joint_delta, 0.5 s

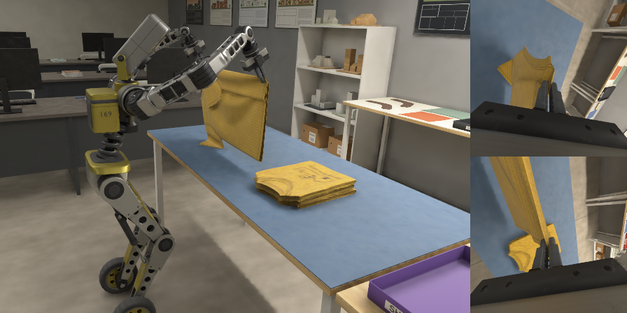R joints 130 46 -98 75 -83 91 -63, 549 -303 424, 50 1 -87, 87 2 50, 4. L joints 134 50 -103 79 -81 90 118, 534 327 424, 51 1 -86, 86 2 51, 5. Torso joints 376. Base. Camera -315 -1735 646, 43 84 -32, 89 -45 3

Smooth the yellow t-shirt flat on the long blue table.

R434475491458469425482496 L432479491460474422484495 B500500500
